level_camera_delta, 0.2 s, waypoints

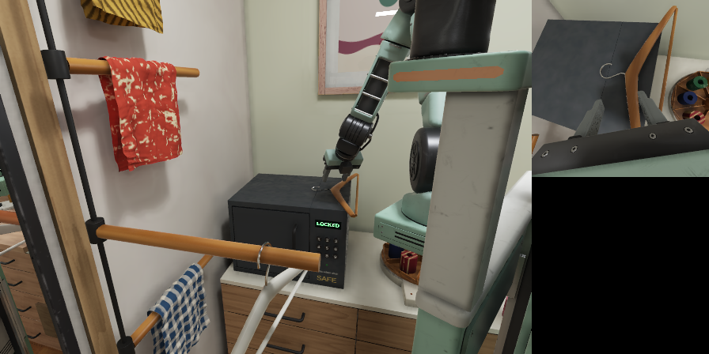R 224 309 934, -11 81 57, 99 5 12, 60. Camera 388, -1 30 95, 100 4 0

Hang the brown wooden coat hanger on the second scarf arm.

R514504514512513497500
